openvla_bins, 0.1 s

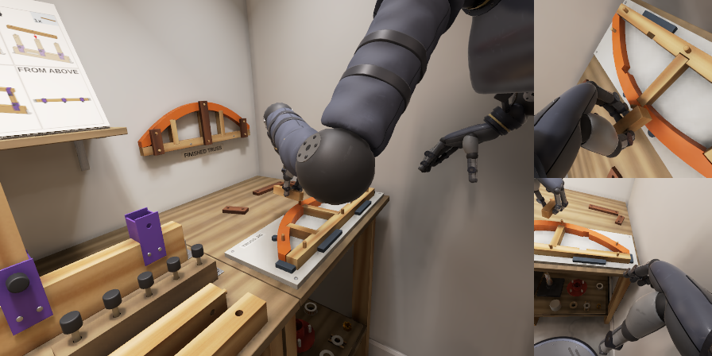R 457 -15 652, -28 95 12, -49 -25 83, 96, tips 15 -12 123, 21 106 124, 4 106 125, -13 107 122, -28 104 102. L 67 38 726, -22 92 32, -69 8 -72, 16, tips 15 -31 124, 24 -62 125, 6 -62 125, -10 -41 57, -22 -41 52. Camera 327, -7 -96 -28

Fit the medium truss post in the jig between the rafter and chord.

128 128 128 128 128 128 255 128 128 128 128 128 128 128 128 128 128 128 128 128 128 128 151 125 133 126 122 132 3 128 128 128 128 128 128 128 128 128 128 128 128 128 128 128
